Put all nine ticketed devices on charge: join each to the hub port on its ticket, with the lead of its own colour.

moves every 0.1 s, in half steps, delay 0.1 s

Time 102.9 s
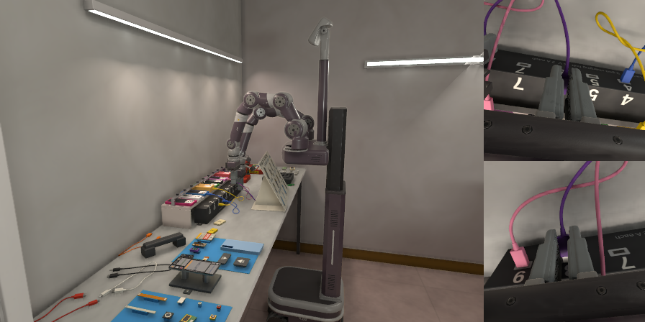C512 R496643718501600500471500404014e526523725 L487623686500600500472500404010e516504675

hold
hold
R474496507
R463496510
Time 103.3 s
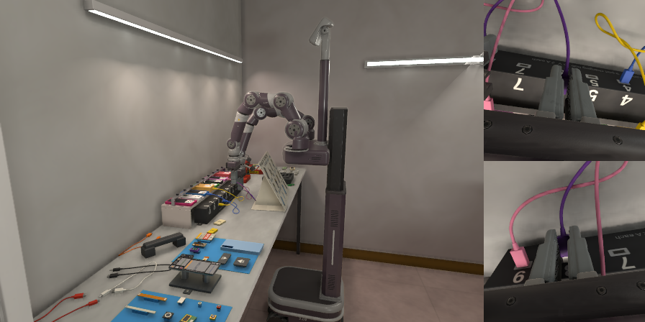C512 R496643718502600500472500404014e525523725 L487623686500600500472500404010e516504675

R456498513
R450498516
R448498515
R452498514
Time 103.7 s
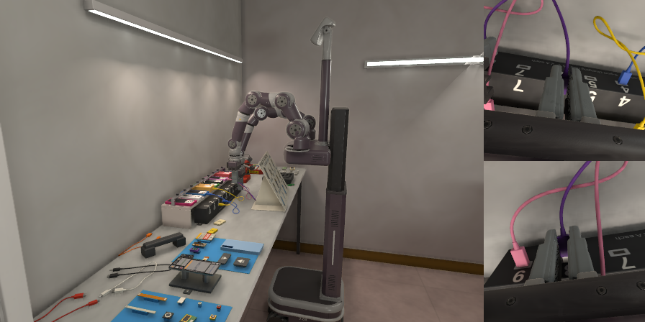C512 R496642718505600500472501404014e525525726 L488623685500600500472500404010e516504675

R467498509
R485498505
R487498503
hold
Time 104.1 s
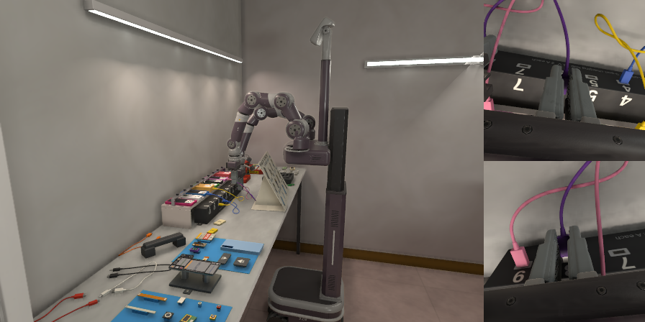C512 R496643718502600500472500404014e525524725 L487623686500600500472500404010e516504675

R487496503
hold
hold
R491496502
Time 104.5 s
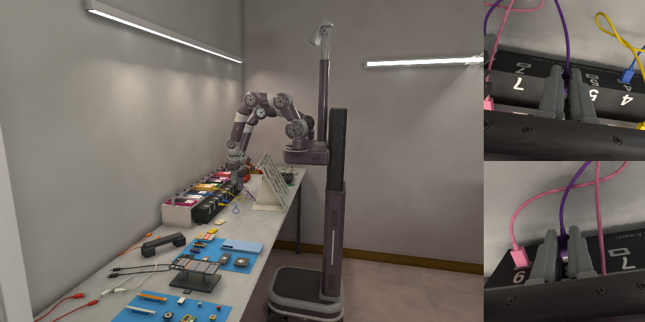C512 R496643718502600500471500404014e525523725 L487623686500600500472500404010e516504675

R493496503
hold
hold
R494498501
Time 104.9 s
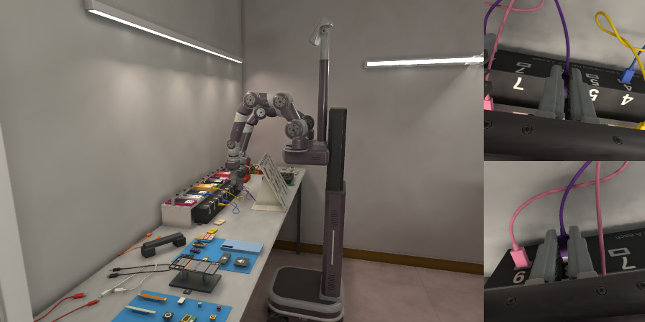C512 R496643718501600500471500404014e526523725 L487623686501600500472500404010e516504675

R494502501
R494506501
R496510501
R500498500500500500500
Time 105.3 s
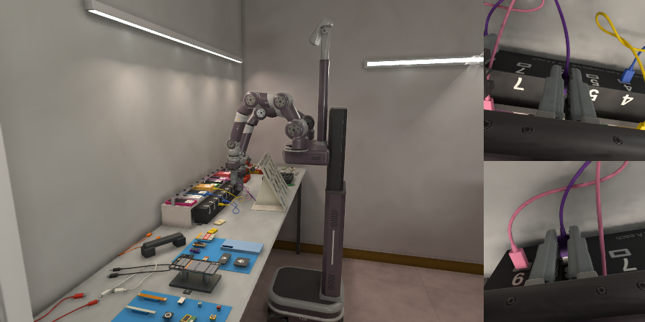C512 R496644717500600500471500404014e526524724 L487623686500600500472500404010e516504675

R500492502
hold
hold
hold
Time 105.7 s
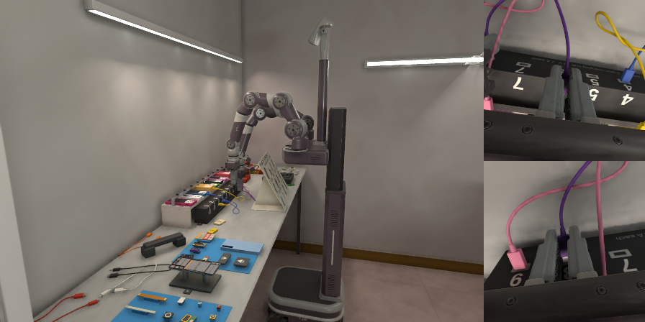C512 R496644717501600500471500404014e525524724 L487623686501600500472500404010e516504675

hold
R500492502501502504500
hold
hold
R497492503
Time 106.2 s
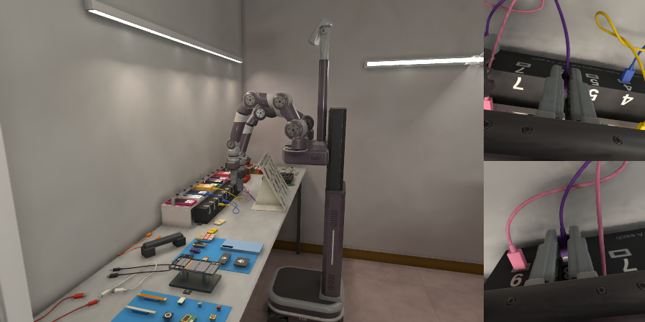C512 R496644717500600500471500404014e525524724 L487623686501600500472500404010e516504675

R489492506
R480492508
R473492511
R469492512
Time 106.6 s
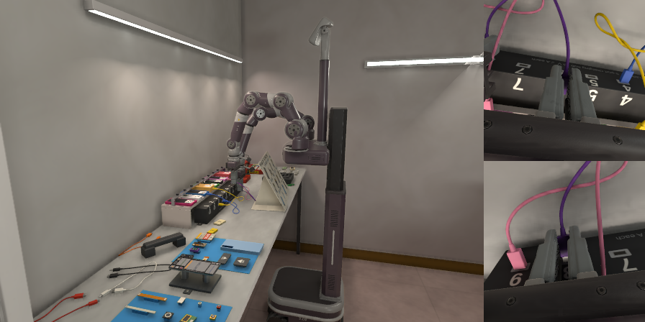C512 R496644717502600500471500404014e525525725 L487623685500600500472500404010e516504675

R467492511
R469492512
R477492509
R489492506
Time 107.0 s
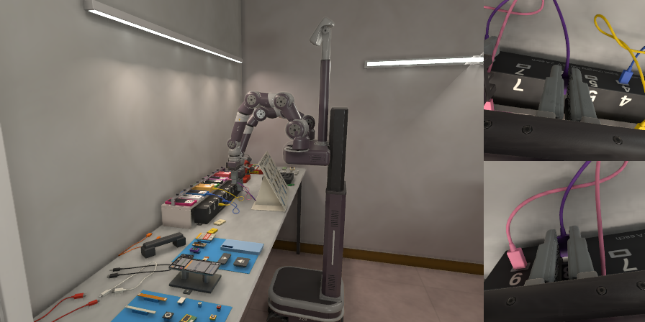C512 R496644717503600499472500404014e525525725 L488623685500600500472500404010e516504675

R490492506
hold
hold
hold
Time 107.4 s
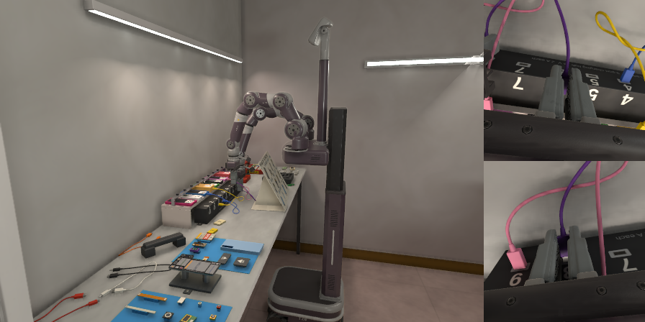C512 R496644717502600500471500404014e525524725 L487623686501600500472500404010e516504675

R490494506503502513500
R493496505506502522500
R495494503
R495492505
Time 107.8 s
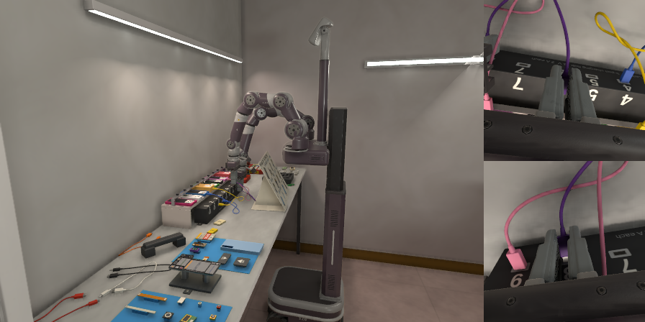C512 R496645718493600502471500404014e526524724 L487623686501600500472500404010e516504675

R484490507
R473490511
R466490513503502507500
R464492515
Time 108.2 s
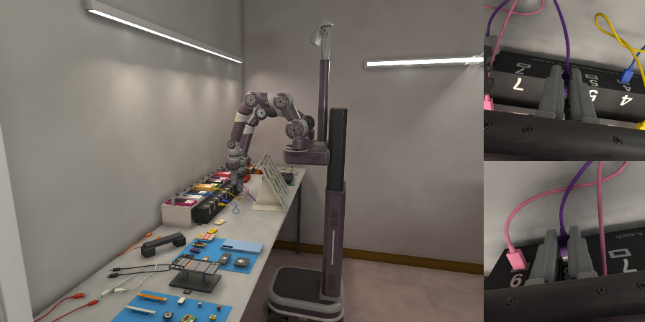C512 R496645718496600501472500404014e526524724 L487623685500600500472500404010e516504675

R463492512
R464492513
R476492509
R489492506
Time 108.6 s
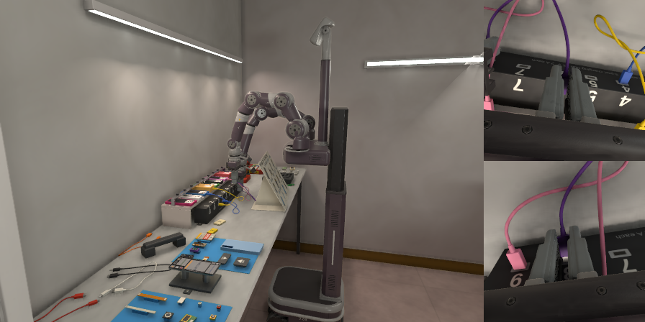C512 R496645718495600501472500404014e526524724 L488623685500600500472500404010e516504675

R490492506
hold
hold
hold
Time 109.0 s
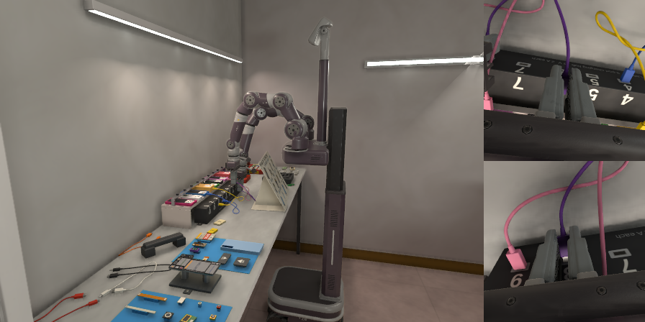C512 R496645718494600502472500404014e526523724 L487623686501600500472500404010e516504675

R490488506500502498500
R492486507498502491500
R495486505496502489500
R495488505498502489500
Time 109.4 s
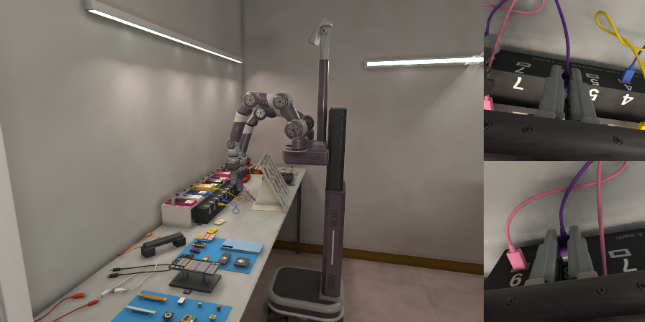C512 R496644717501600499472499404014e525524724 L486623686501600500472500404010e516504675

R486490507499502496500
R477494511
R468494514
R462492514
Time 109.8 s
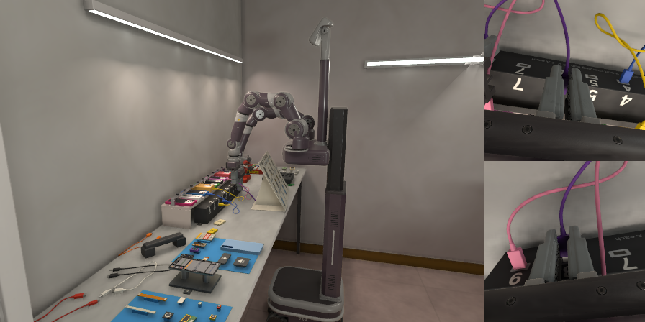C512 R496644717507600497472500404014e524525726 L487623685500600500472500404010e516504675

hold
R464492513
R482494508
R493494505
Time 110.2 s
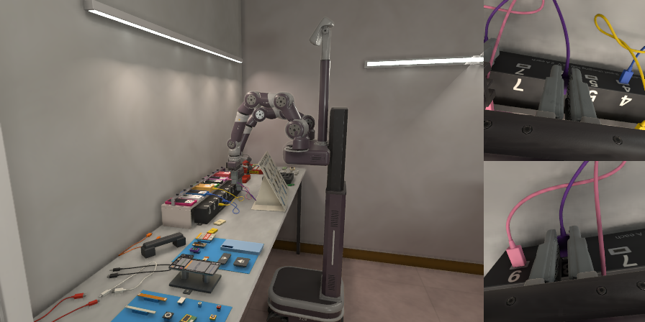C512 R495644718508600497471500404014e524526727 L487623685500600500472500404010e516504675

R495494505
hold
hold
hold
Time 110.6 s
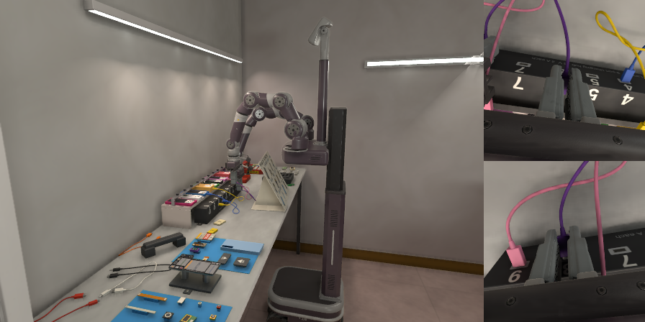C512 R495644718507600498471500404014e524525726 L486623686501600500472500404010e516504675

R482494508
R468494514
R458494515
R451494518
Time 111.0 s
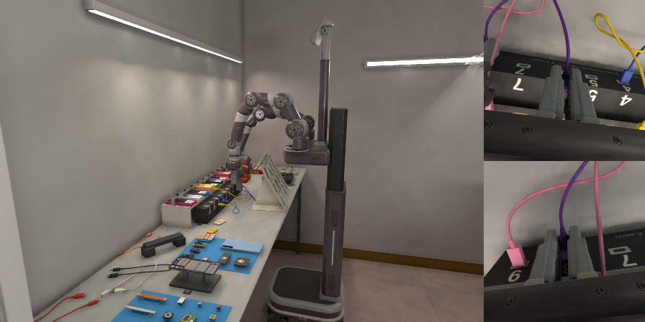C512 R495643718508600497471500404014e524526726 L488623685500600500472500404010e516504675

R451496518
R455496517
R473496511
R493496505
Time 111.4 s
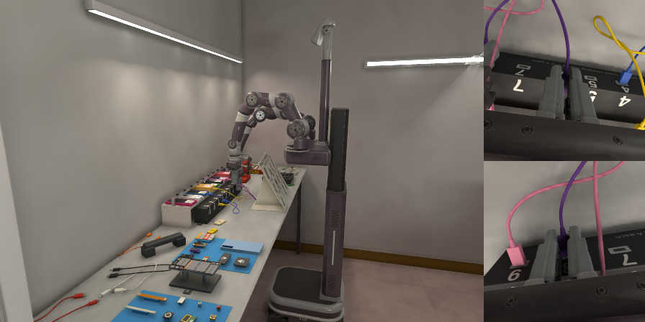C512 R495643718510599497471500404014e523528727 L488623685500600500472500404010e516504675

R497496503
hold
hold
hold
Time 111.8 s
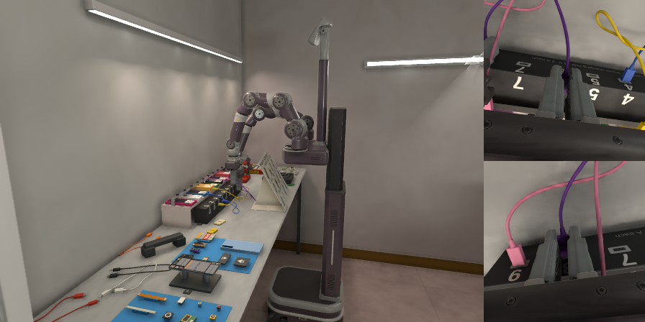C512 R495643718507600498471500404014e524525726 L486623686501600500472500404010e516504675

hold
R479496510502500511500
R464496513503500515500
R453498516
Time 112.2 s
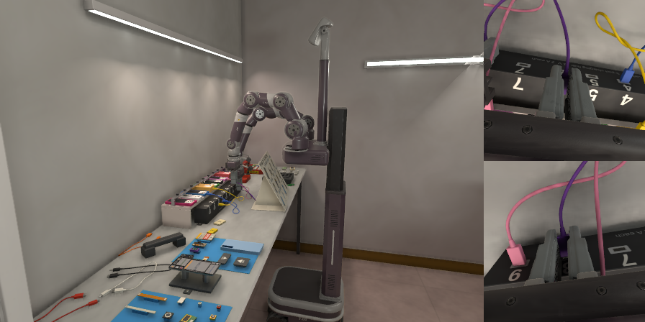C512 R495643718506600499471501404014e524525726 L487623686500600500472500404010e516504675

R445498519
R445498519
R449498518
R469498512502502517500
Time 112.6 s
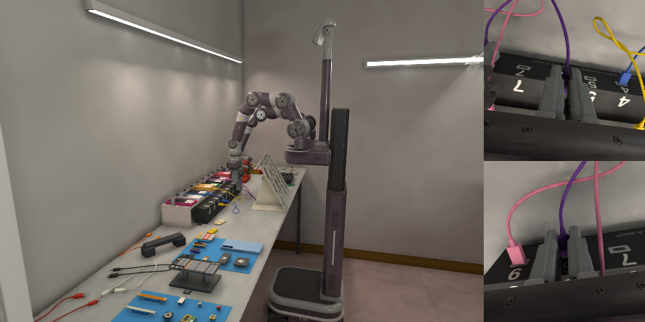C512 R495643718507600499471501404014e524527726 L488623685500600500472500404010e516504675

R489498506
R493498505
R495498505
hold
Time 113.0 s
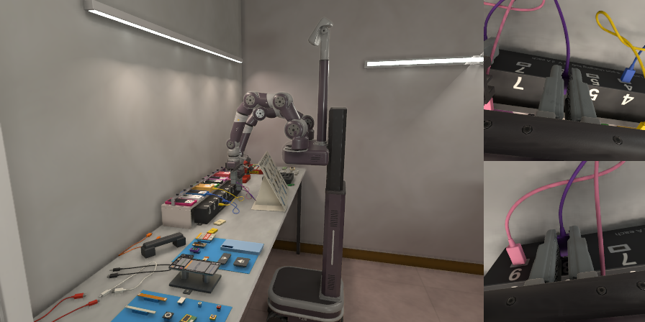C512 R495643718503600499471500404015e525524725 L486623686501600500472500404010e516504675

hold
R502498502500500500500 B500500500
hold
hold
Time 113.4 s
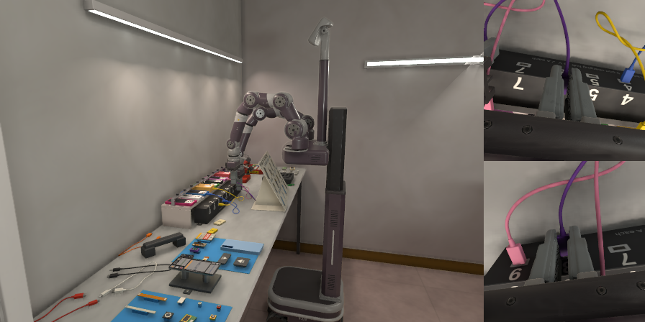C512 R495643718503600500471500404014e525524725 L487623686500600500472500404010e516504675

R502498502
R504498501500500500500
hold
hold
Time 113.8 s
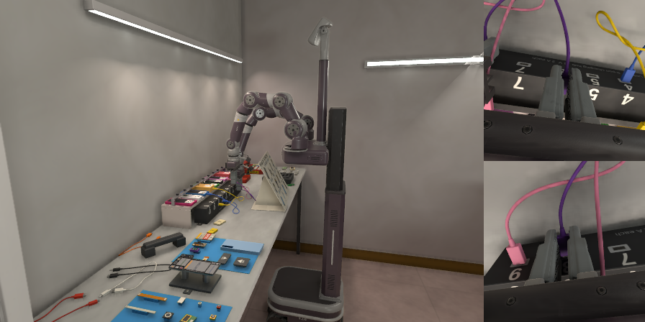C512 R495643718503600500471500404014e525524725 L486623686501600500472500404010e516504675

hold
R502498500
hold
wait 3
R502498500500500500510
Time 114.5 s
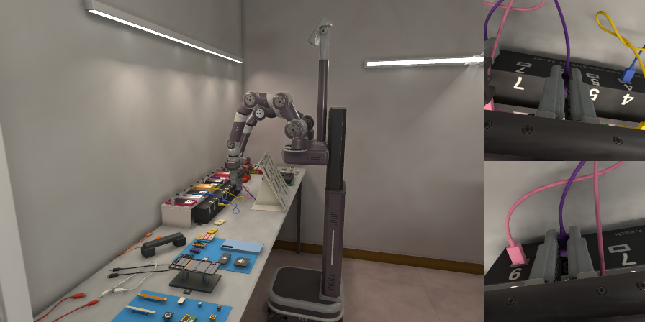C512 R495643718503600500471501404014e525524725 L487623686501600500472500404010e516504675

R502498500500500500506
hold
hold
R506500499501500504500
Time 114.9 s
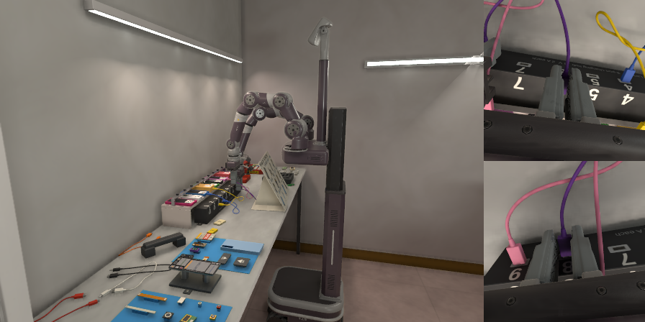C512 R495643718503600500471501404020e525524725 L487623686501600500472500404010e516504675

R515500497500500508500
R526500495501500506500
R532500493
R528502492
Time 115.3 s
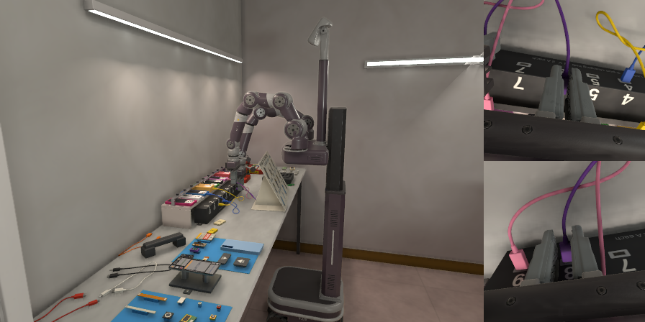C512 R497644717500600500471500404020e526523724 L487623686501600500472500404010e516504675

R515500495
hold
hold
R502500502500500502480
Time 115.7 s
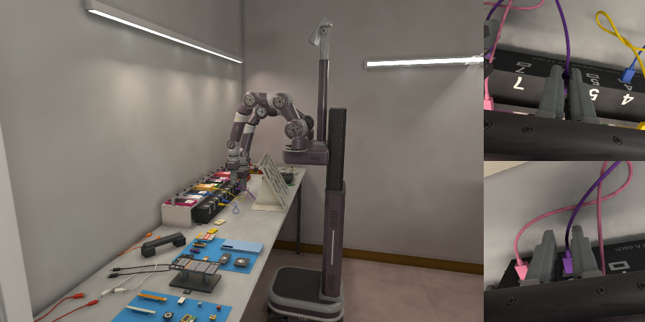C512 R501644716500600500471500404020e527522723 L487623686501600500472500404010e516504675

hold
R502498500500500500500
hold
hold
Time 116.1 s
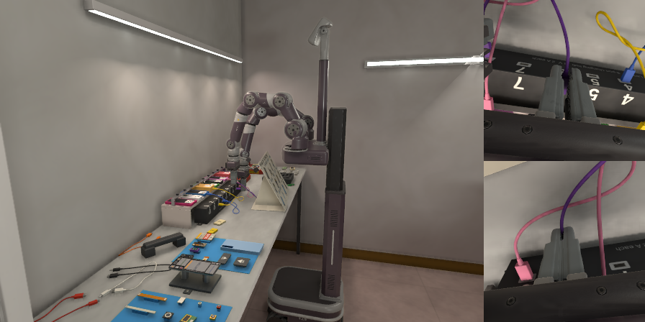C512 R501644716499600500471500404002e527522723 L487623686500600500472500404010e516504675

R495498503
R487498505
R476498507
R467498509
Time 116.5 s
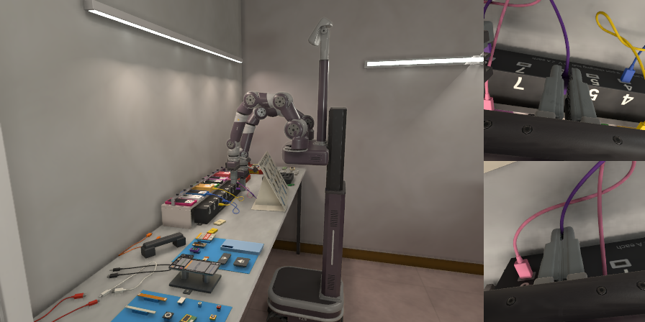C512 R500644717500600500471500404002e526522723 L487623686500600500472500404010e516504675

R461496510
R456496513
R456496513
hold
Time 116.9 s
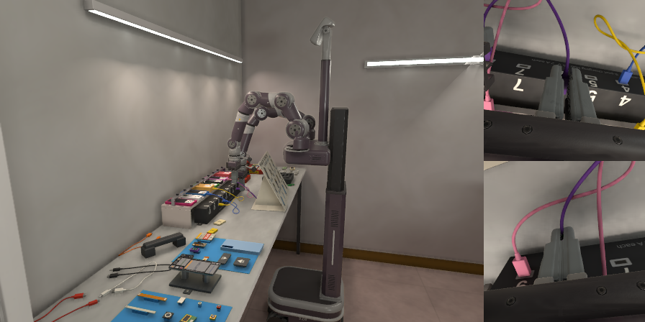C512 R499644717503600500472501404002e525524724 L488623685500600500472500404010e516504675

R474498507
R494498501
R498498500
hold
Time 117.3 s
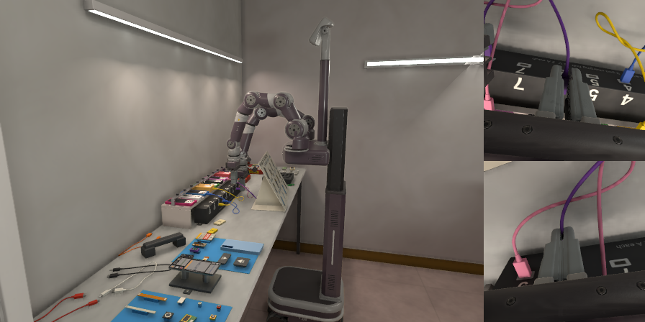C512 R500644717501600500471500404002e526523724 L487623686500600500472500404010e515504675

hold
hold
R502498502500500500500
hold
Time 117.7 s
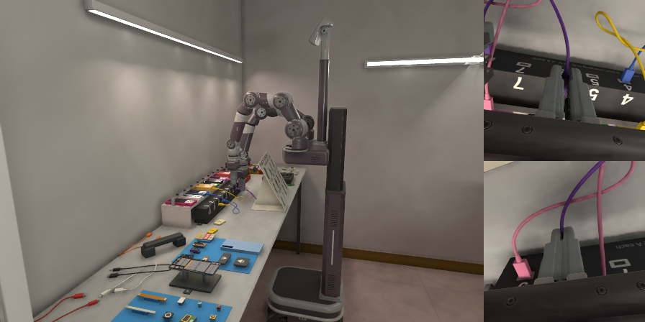C512 R500644716501600500471500404002e526523723 L487623686500600500472500404010e515504675

hold
hold
hold
R502498500500500500500
